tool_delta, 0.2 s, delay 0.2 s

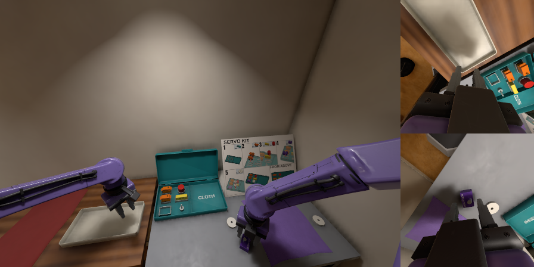R 175 569 255, 0 100 0, -88 0 48, 46. L -290 514 321, 0 100 0, 60 0 80, 29. Base. Camera 1426, 0 47 88, 100 0 0

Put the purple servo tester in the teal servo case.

R502500531500500501500 L500500500 B500500500
